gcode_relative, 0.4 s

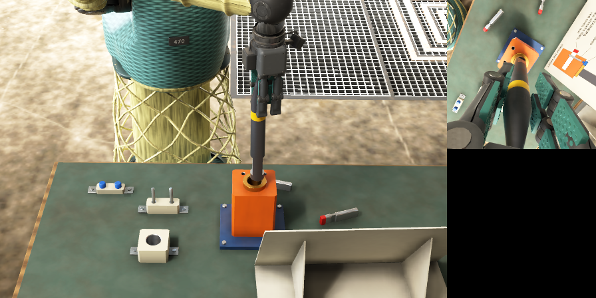R 813 102 368, 0 1 -100, 100 6 0, 31. Base. Camera 1971 -217 1201, -77 15 -62, 19 98 0

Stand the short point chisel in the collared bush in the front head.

G91 G1 X-0.5 Y0.0 Z-1.0 A-1.4 B0.1 C-0.4 S20.1
